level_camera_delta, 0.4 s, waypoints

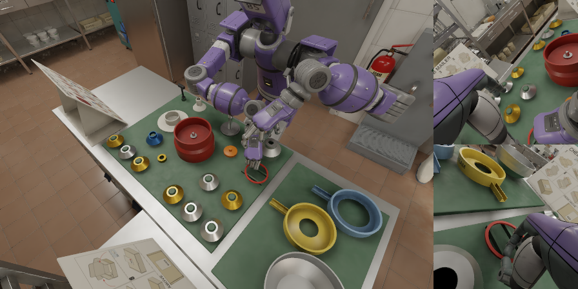R 124 698 474, 0 100 -1, -11 -1 -99, 0, tips 18 37 106, 19 53 108, 6 45 65, -11 42 57. L 121 491 435, -1 100 0, 92 1 40, 96, tips 15 12 123, 23 -106 124, 6 -106 125, -10 -40 66. Base. Camera 1585, -3 77 64, 100 4 0

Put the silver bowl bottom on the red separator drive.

R500508500499501499501t501504498i500497498m500500500r500500500 L500500500t500500500i500500500m500500500r500500500 B500500500
